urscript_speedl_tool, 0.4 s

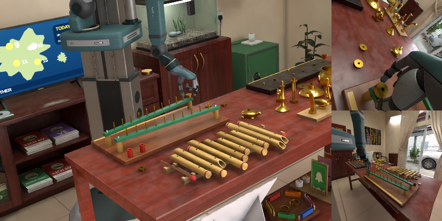R 37 678 1950, 0 100 0, 95 0 -32, 19, tips 9 23 125, 22 69 126, 7 44 73. Base. Camera 1551, -4 36 93, 100 10 0

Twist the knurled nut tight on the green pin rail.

speedl(in_tool([0.000, 0.000, 0.000, 0.00, 0.00, 0.00]), a=5)
rq_move(255)
set_thumb([0.005, 0.033, -0.002])
set_index([-0.002, -0.034, -0.006])
set_middle([0.000, 0.000, 0.000])
set_base([0.000, 0.000, 0.000])
